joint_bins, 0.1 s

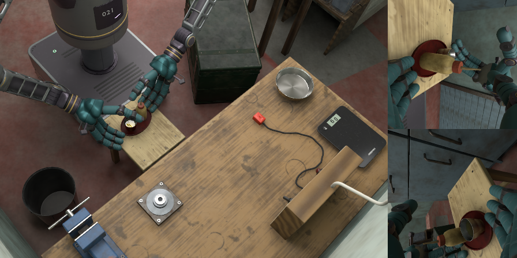R joints 63 78 8 112 105 48 -46, 552 -236 530, 75 50 -44, -24 -41 -88, 167, tips 0 -99 232, 37 96 235, 0 96 235, -37 96 234. L joints 56 93 27 107 33 11 13, 472 -89 526, 15 -88 -45, 7 -45 89, 168, tips 0 99 232, 37 -98 234, 0 -98 234, -37 -97 234. Torso joints 20. Camera 1295 -737 2173, -29 39 -87, 69 72 9

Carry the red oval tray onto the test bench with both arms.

128 128 128 128 128 128 128 210 128 128 128 128 128 128 128 128 128 128 128 128 128 128 128 128 128 128 128 214 128 128 128 128 129 128 128 129 128 128 128 128 128
